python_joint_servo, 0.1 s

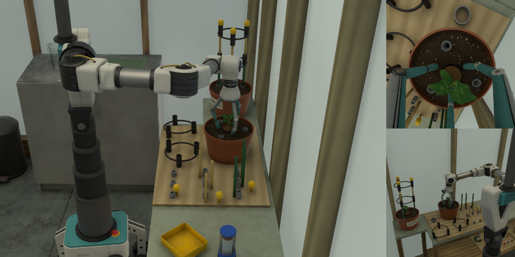R joints 93 22 -104 91 92 -77 85, 615 -36 948, 0 0 -100, 96 -28 0, 71, tips 0 -41 199, 36 21 200, -37 22 200. Torso joints 424. Base. Camera 255 -1845 2074, 10 85 -52, 99 -11 0
arm.servo_j([1.622, 0.387, -1.816, 1.588, 1.602, -1.345, 1.477])
arm.gripper.move(0.071)
arm.move_thumb(0.000, -0.041, 0.199)
arm.move_index(0.036, 0.021, 0.200)
arm.move_middle(-0.037, 0.022, 0.200)
torso.move(0.424)
base.move(0.000, 0.000, 0.000)

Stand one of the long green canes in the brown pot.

arm.gripper.move(0.090)
arm.move_thumb(0.000, -0.051, 0.199)
arm.move_index(0.044, 0.025, 0.199)
arm.move_middle(-0.045, 0.026, 0.200)
